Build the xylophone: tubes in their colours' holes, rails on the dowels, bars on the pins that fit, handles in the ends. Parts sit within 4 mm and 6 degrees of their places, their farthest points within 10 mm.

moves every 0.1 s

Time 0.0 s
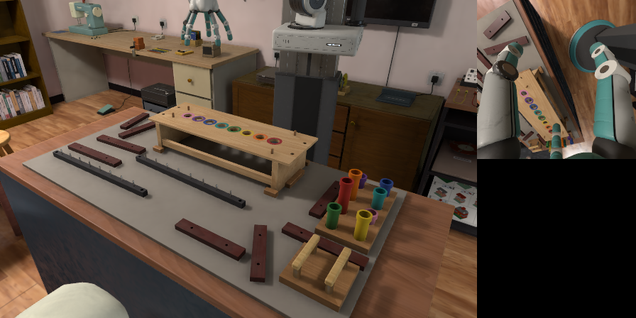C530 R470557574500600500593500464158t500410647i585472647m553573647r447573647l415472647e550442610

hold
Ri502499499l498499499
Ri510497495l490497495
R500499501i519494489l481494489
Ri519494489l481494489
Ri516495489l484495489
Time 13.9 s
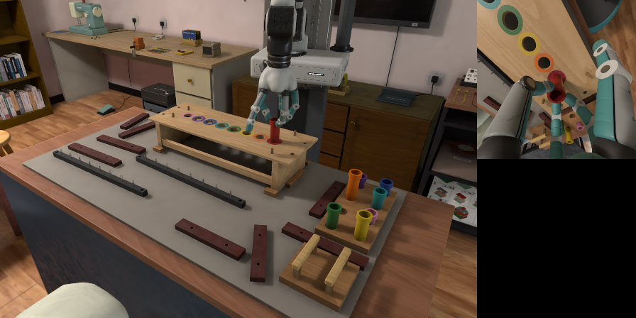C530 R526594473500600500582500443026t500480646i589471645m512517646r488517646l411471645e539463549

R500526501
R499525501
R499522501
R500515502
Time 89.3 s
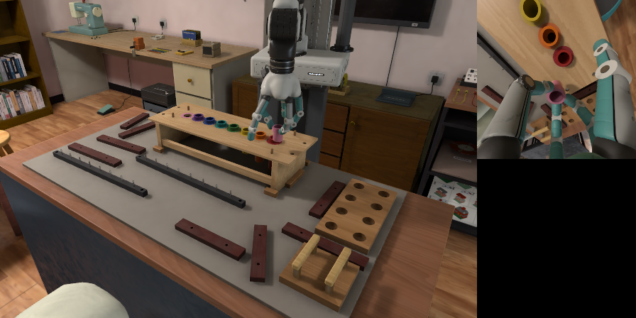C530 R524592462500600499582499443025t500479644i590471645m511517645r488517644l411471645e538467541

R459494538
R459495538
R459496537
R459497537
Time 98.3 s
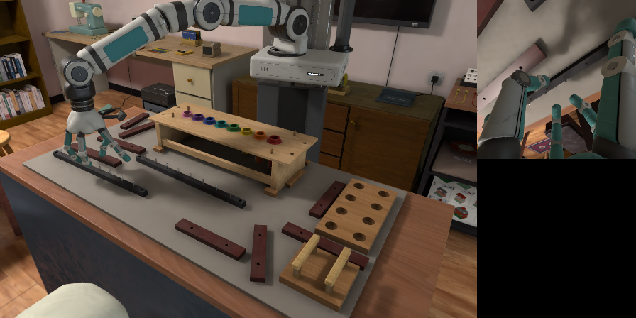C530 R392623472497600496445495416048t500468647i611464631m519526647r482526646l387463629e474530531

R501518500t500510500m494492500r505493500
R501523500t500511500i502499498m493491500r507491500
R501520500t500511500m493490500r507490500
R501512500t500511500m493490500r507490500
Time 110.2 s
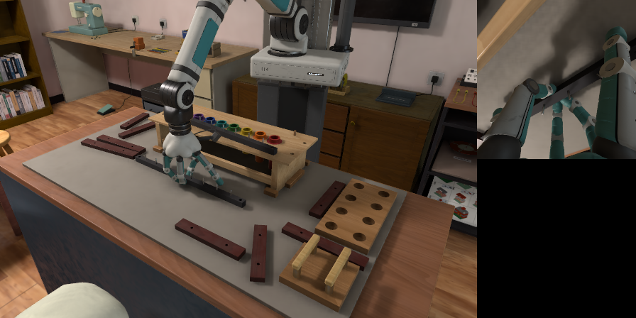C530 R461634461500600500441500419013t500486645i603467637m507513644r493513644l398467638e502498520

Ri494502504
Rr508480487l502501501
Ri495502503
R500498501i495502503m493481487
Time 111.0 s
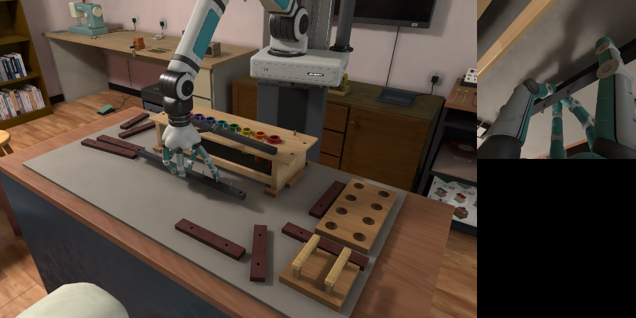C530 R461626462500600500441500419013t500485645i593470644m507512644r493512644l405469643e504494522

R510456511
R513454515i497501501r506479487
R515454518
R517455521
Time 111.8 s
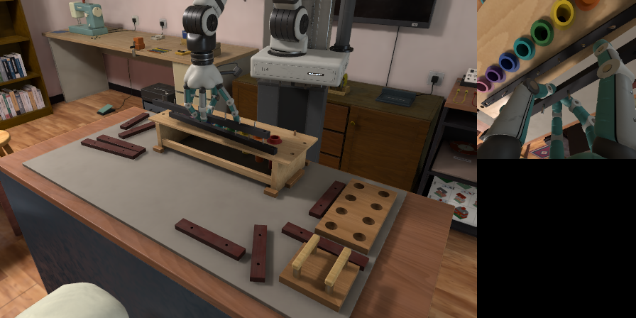C530 R478592482500600499443499418013t500485645i590471645m507512644r493512644l405469643e522468547

R531491539501497499500m496480488
R532498539501496500500
R532503540501496500500
R531507539500497499500m497479488r504479487
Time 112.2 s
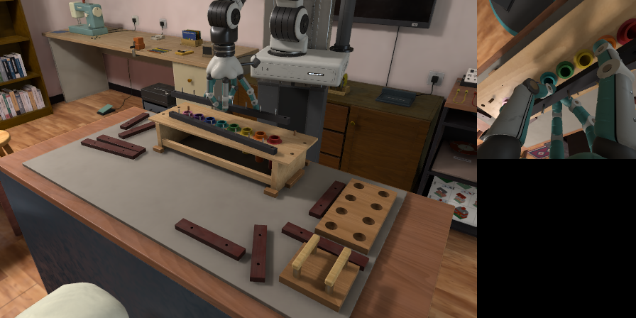C530 R492592499500600500447500415013t500485645i590471645m507512644r493512644l405469643e532461560

R526513533500498499500
R519518524501498500500
R510517513
R503513505m498479489r503479488
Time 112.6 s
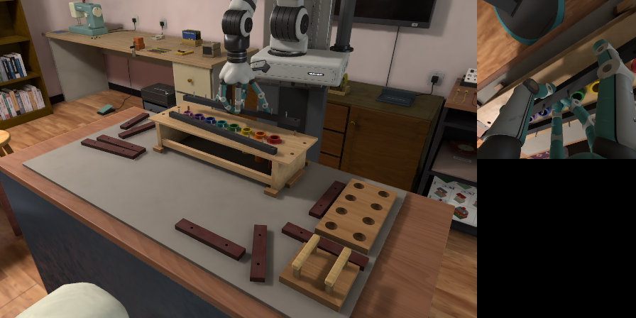C530 R499599507500600501449500414013t500485645i590471645m507512644r493512644l405469643e535459564

R500506501500500499500
R500501501
hold
hold
Rm499479488r502479488
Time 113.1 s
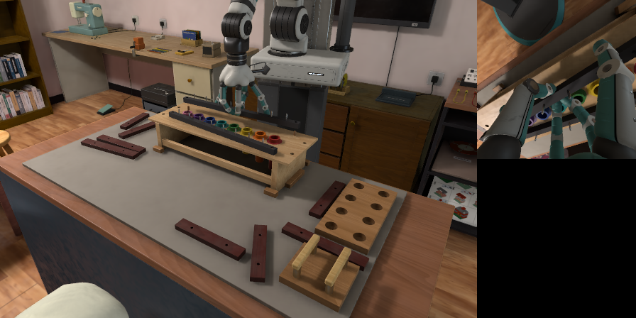C530 R499600507500600501449501414013t500485645i590471645m507512645r493512644l405469643e534460563

hold
hold
R499503501
R499507501499501499500m499479489r501478489
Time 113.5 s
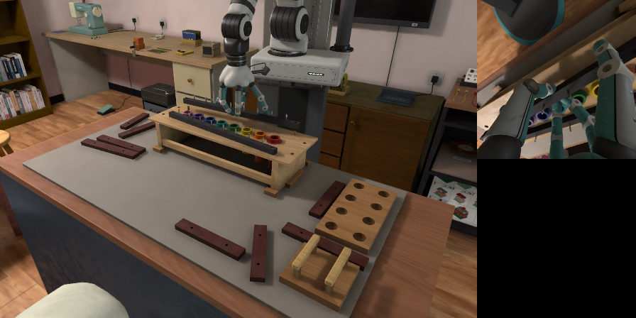C530 R499601507500600500449501414013t500485645i590471645m508512645r493512644l405469643e533460562

R499508501
R500506501
R500505501
R500505501m500479489r500478488
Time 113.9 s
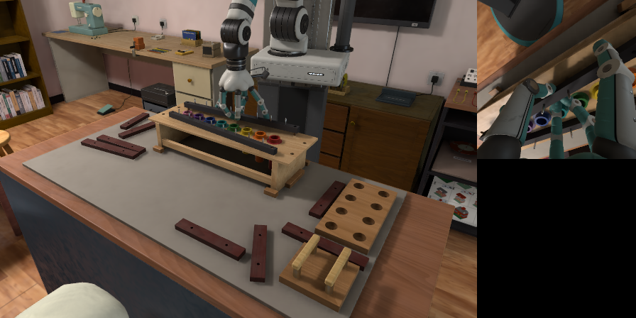C530 R499604507501600500449500414013t500485645i590471645m508512645r493512645l405469643e532461560

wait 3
Rt500527480m501479489
hold
hold
R499501501
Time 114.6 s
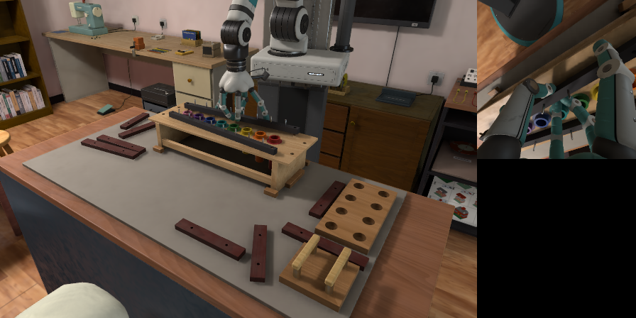C530 R499605507501600500449500414013t500485645i590471645m508512645r492512645l405469643e531461559

R499504501m502479489r499478488
R500505501
R500504501
hold
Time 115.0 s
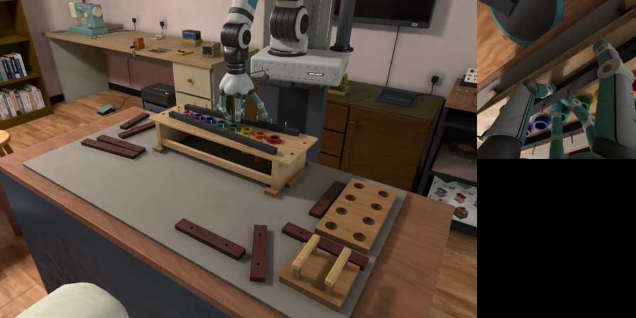C530 R499607507501600500449500414013t500485645i590471645m508511645r492511645l405469643e530462558

hold
Rm503479490r498478489
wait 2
Rt500515491m500490495r500489495l497499498
R500499501t500501500m499500500r501500500l499500500
Rt500499500m501500500r499500500
R499499501m501500500r499500500
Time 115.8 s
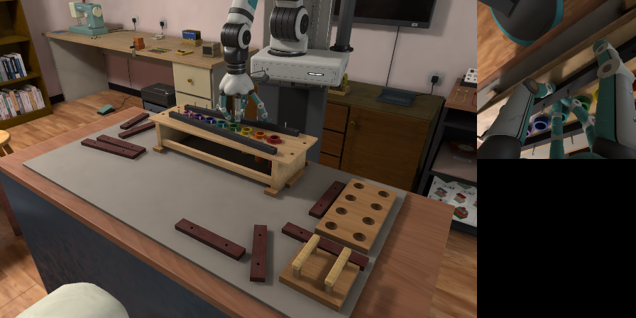C530 R499607507501600500449500414015t500483646i590471645m508513645r493513646l405469644e530462558

Rt500499499m501500499r499500499
Ri502499499m502501499r498501499
R500499501t500497500i504499498m504503500r496503500l497499498
R500497501m503502500
R500492501t500494500i508497495m504505501r496505501l493498495
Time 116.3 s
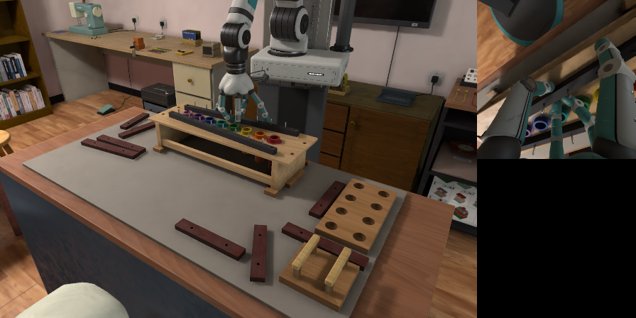C530 R499606507501600500449500414022t500480646i592470643m511515645r489515645l403469642e530461558

R498485503500499500500t500491500i513495492m505507501r495507501l490497493
R492478506500497500500t500491500i515495490m506508501r494508501l488496491
R482476511500493500500t500494501i513496491
R468480518500487500500i509497493m503504501l494498495
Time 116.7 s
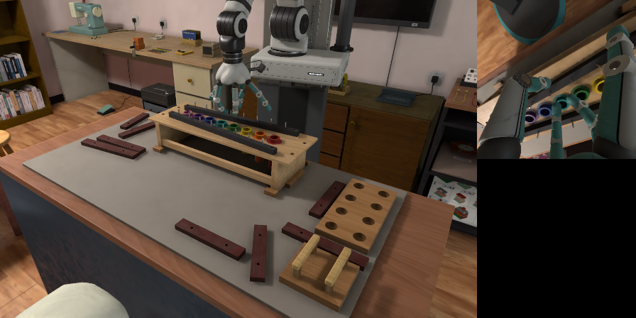C530 R495598510501600500453500412041t500471646i607465634m516522646r484523646l392465634e533459565

R457487524500483500500l496498496
R453493526500482500500i503499497
R453497525500481501500l497499497
R453498525500481501500l497499497
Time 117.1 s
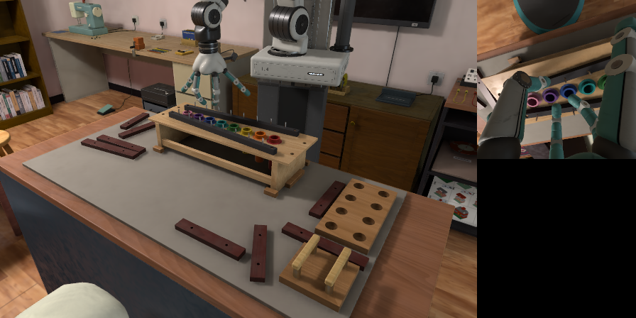C530 R475594520501600499479500402044t500470647i612464630m518524647r483524646l390464632e529460567

R453500525500481501500
R454502525501481501500
R454504524501481501500l497499497
R455506524500481501500
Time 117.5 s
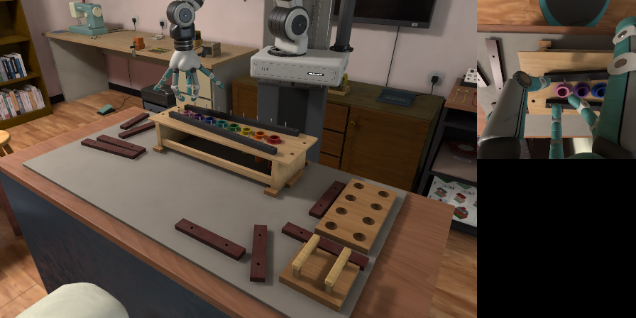C530 R455595530501600500508500400044t500470647i612463629m518524647r483524646l390464631e519462566

R456509524500481501500l497499497
R457512523500481501500
R458516522500481501500
R460520521500481502500
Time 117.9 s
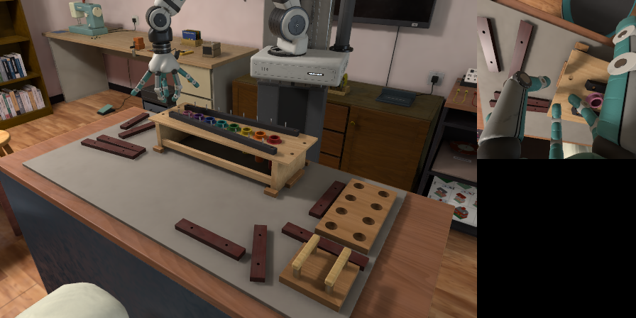C530 R436600540501600499536499407044t500470647i612463629m518524647r483524646l389464631e505468566

R463524520500481502500
R465528519501481501500
R467531518501482501500
R470532516500483501500
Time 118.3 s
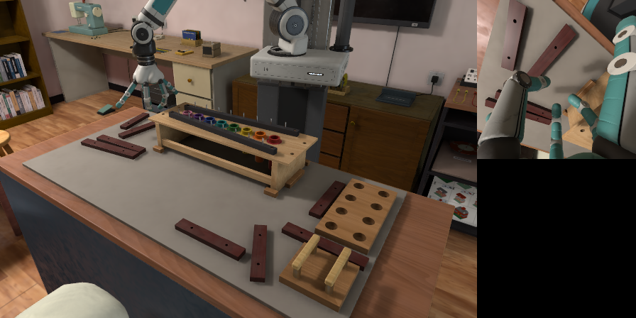C530 R420612548501600500561500421044t500470647i612463629m518524647r483524646l389464631e490478567

R475529513500485501500
R483521509500489501500
R491512505500493501500
R497504502
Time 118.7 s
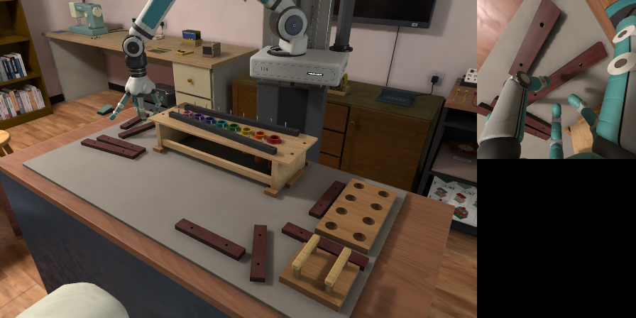C530 R411623552500600500574500433044t500470647i612463629m518524647r483524646l389464631e481487567

hold
hold
hold
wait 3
R503499500
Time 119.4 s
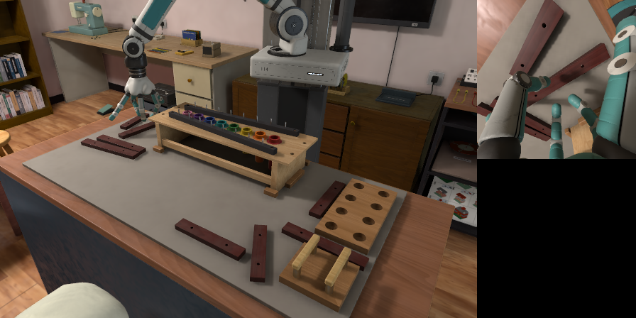C530 R411623552500600500574500433044t500470647i612463629m518524647r483524646l389464631e480487567

hold
hold
hold
R501503501
R502509501
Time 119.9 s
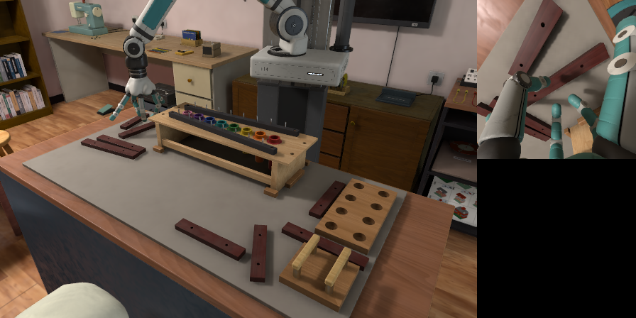C530 R411623552500600500574500433044t500470647i612463629m518524647r483524646l389464631e480487567

R502518501
R502523500
R501519500
R501511500
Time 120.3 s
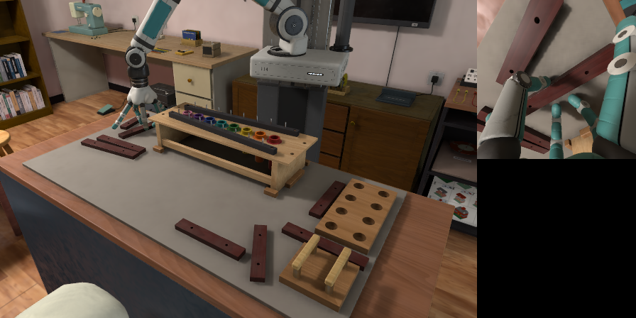C530 R412632552500600500574500433044t500470647i612463629m518524647r483524646l389464631e476492566

R501504501
R501500501
hold
hold
R501499500t500504500m498497500r502498500l498500498
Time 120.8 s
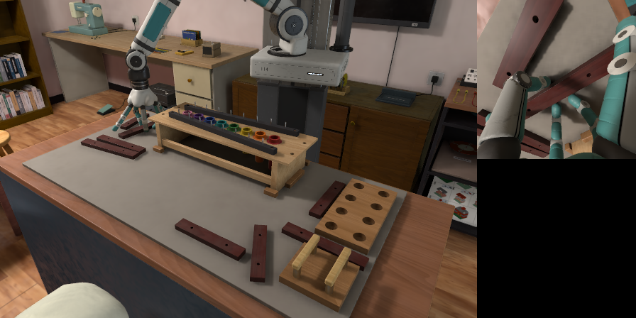C530 R412633553500600500574500433044t500470647i612463629m518524647r483524646l389464631e476493566

R501500500t500507500m496495500r504495500
Rt500510500m494492500r506492500
Rt500502500m498497500r501497500l498499498
Rt500503498i498501502m498497498r501498499l499499499
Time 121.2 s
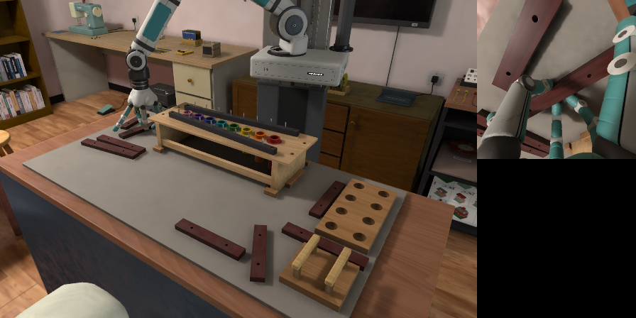C530 R412633553500600500574500433033t500476647i612463629m515521648r486520647l390465632e476493566

Rt500507495i495502504m496495496r502496496l502500501
Rt500510494i494502505m495493495r504494495l505502504
R501493500i494502505m496494497l507502506
R502485500t500509496i494502505m497493497r504493497l506502505
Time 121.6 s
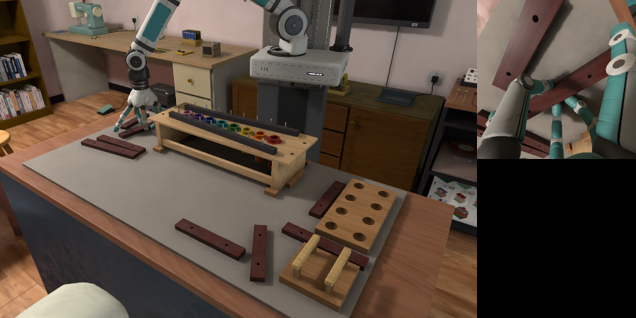C530 R412633552500600500574500433030t500477645i607465634m513520645r487519645l393465635e476492566

R506473497i494502505r503493498l506502505
R513465493500499500500i494502504r502493498l506502504
R520459487i494502504
R526459483500498500500i493502504
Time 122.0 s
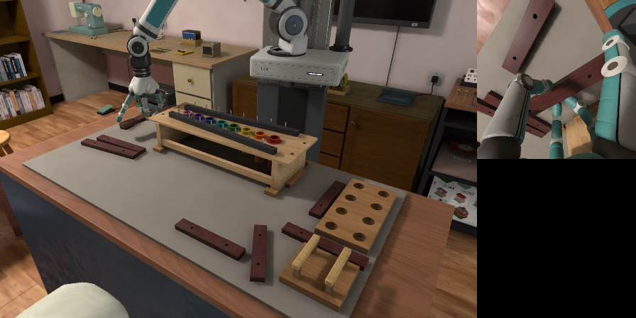C530 R416619549500600500575500434030t500477646i600468639m513519645r487519645l400468640e485483566

R530462480t500510496i493502504m498493498l504501502
R533465477500498499500i493502504l505502503
R536469475500498499500i494502503l506502503
R538473474500498500500i495502503m499492497r501493497l505502503
